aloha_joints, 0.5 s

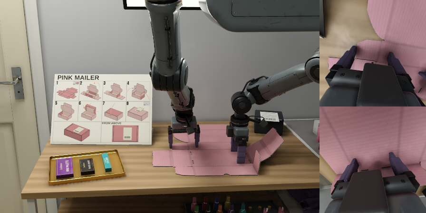R joints 27 5 -48 47 -43 -55 -7, 438 -68 15, 0 0 -100, 100 -2 0, 93. L joints 20 -4 -15 45 1 -51 14, 542 128 17, 26 -3 -97, -3 -100 3, 94. Torso joints 741. Base. Camera -871 299 655, 95 -5 -32, -5 -100 0
[0.344, -0.069, -0.267, 0.794, 0.016, -0.885, 0.242, 1.00, 0.476, 0.085, -0.843, 0.826, -0.755, -0.964, -0.129, 0.99, 0.741, 0.000, 0.000, 0.000]

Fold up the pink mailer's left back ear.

[0.293, -0.066, -0.277, 0.944, 0.022, -0.983, 0.243, 0.99, 0.474, 0.079, -0.855, 0.800, -0.731, -0.943, -0.142, 1.00, 0.740, 0.000, 0.000, 0.000]
